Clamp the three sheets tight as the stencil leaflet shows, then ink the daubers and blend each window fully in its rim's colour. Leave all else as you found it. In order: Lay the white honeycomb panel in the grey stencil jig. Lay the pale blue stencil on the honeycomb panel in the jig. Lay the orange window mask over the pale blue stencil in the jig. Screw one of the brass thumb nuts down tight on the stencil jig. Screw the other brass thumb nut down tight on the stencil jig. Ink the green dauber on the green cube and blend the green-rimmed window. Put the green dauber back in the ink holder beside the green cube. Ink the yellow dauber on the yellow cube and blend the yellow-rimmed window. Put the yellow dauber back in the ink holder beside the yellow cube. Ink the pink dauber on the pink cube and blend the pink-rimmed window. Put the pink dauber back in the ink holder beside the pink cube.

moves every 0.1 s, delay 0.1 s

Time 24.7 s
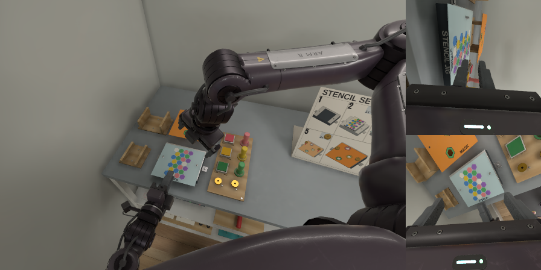C552 R488620334478593528569535436110e576542320 L469654328526528593507404527018e418622199 E482552

L514497546487499504500e517513552
L514501546489499503500
L513505545491499502500
L512507539494499502500
L510508531496500501500
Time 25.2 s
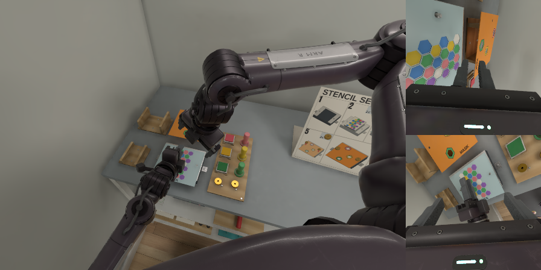C552 R488620333477593528569535436110e576542319 L476654353522547585512412546018e429626225 E482552

L506508520
L502505512499500500500
L500502504
hold
L499500498
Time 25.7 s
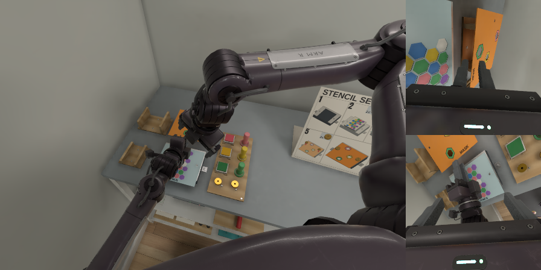C552 R488620333477593528569535436110e576542319 L478657362522550584513414549018e432625232 E482552

hold
hold
hold
L501502504
L502505508
L502505509
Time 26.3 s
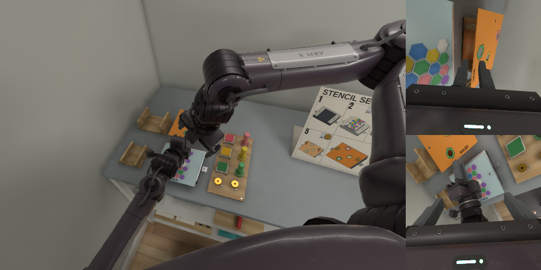C552 R488620333477593528569535436110e576542320 L479658364522550584513414549018e433625234 E482552

L502503508
L501502504
hold
hold
L500498498501500500482
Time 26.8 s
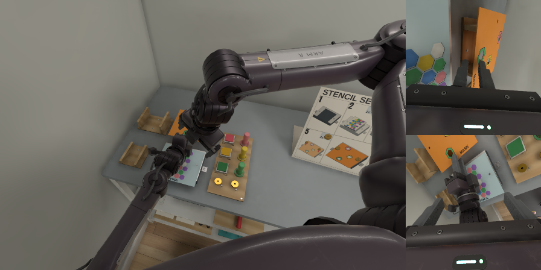C552 R488620333477593528569535436110e576542319 L479660366522550584513414549018e434625236 E482552

hold
hold
L499499499
hold
hold
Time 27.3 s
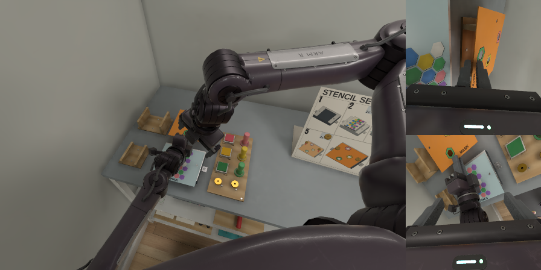C552 R488620333477593528569535436110e576542319 L480660367522549584513413548003e434625236 E482552

hold
hold
hold
L500494498505500499500
L500487498512500497500e495501494
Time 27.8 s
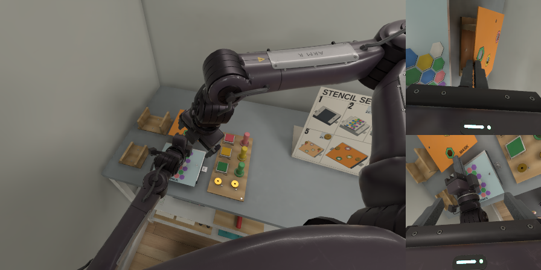C552 R488620333477593528569535436110e576542319 L480660367522548585512412546002e434625235 E482552

L500483498517500495500e495501492
L500481498520500494500e498502492
L500483497521500494500
L498486494521500495500
L495490484517500496500
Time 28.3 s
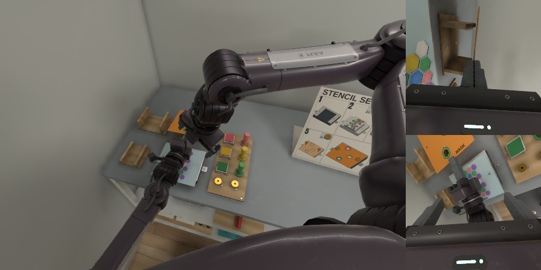C552 R488620333477593528569535436110e576542319 L480651366525514596503401514000e433626230 E482552

L491495471511500497500
L487499459506501498500
L484501450
L483503447e477495457
L484505448501501500500
